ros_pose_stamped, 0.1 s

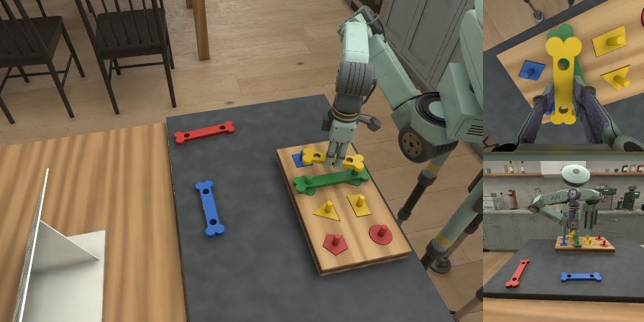R 469 113 108, 0 -1 -100, -3 100 -1, 31. Base. Camera 555 789 822, 15 -64 -75, -98 -22 -1
pose: {position: {x: 0.4688, y: 0.1131, z: 0.1078}, orientation: {x: -0.017, y: 1.000, z: -0.003, w: 0.001}}
gripper: {position: 0.0305}
base: {forward: 0.0000, left: 0.0000, turn_left: 0.000}

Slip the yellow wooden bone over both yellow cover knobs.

pose: {position: {x: 0.4524, y: 0.1552, z: 0.1078}, orientation: {x: -0.096, y: 0.995, z: 0.001, w: -0.001}}
gripper: {position: 0.0215}
base: {forward: 0.0000, left: -0.0001, turn_left: 0.000}
